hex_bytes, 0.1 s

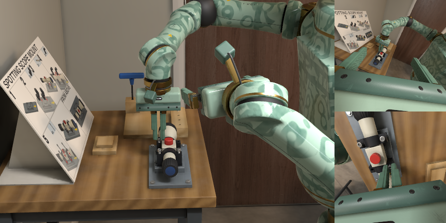R -30 588 1312, 0 100 -1, -100 0 -3, 8. L 86 339 959, -22 18 96, 96 -10 24, 110. Base. Camera 666, -1 37 93, 100 1 0

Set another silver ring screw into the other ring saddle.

800800800800800800CB7800800800800800800000800800800
